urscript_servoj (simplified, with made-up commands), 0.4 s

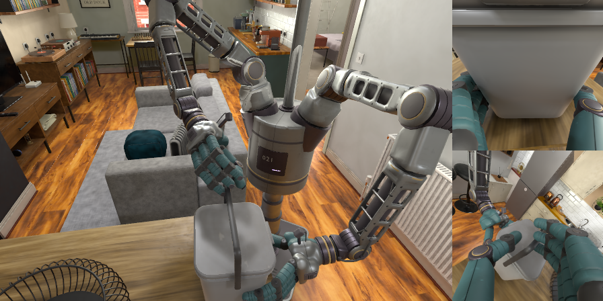R joints 38 32 31 135 105 34 -126, 630 14 326, 51 80 -32, 77 -27 57, 29, tips 0 -30 232, 37 28 235, 0 27 235, -37 28 235. L joints 26 64 -5 104 -88 -65 93, 716 105 72, 52 -84 -19, -85 -52 0, 202, tips 0 125 229, 37 -114 233, 0 -112 234, -37 -109 235. Torso joints 405. Camera 1170 254 827, -75 -37 -55, -44 90 0
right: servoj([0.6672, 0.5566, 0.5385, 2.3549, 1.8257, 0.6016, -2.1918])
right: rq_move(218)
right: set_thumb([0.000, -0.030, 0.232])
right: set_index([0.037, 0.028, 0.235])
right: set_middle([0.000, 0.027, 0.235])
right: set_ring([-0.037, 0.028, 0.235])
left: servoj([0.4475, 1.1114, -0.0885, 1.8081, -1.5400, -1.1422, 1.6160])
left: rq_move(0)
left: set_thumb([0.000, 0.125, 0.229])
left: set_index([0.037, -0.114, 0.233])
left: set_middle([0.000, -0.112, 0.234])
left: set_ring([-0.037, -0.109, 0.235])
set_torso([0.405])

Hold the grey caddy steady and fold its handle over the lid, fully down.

right: servoj([0.5381, 0.5980, 0.4637, 2.4238, 2.0191, 0.6459, -2.7956])
right: rq_move(217)
right: set_middle([0.000, 0.028, 0.235])
left: servoj([0.4484, 1.1130, -0.0878, 1.8079, -1.5396, -1.1435, 1.6116])
left: rq_move(11)
left: set_thumb([0.000, 0.105, 0.237])
left: set_index([0.037, -0.099, 0.238])
left: set_middle([0.000, -0.095, 0.239])
left: set_ring([-0.037, -0.098, 0.237])
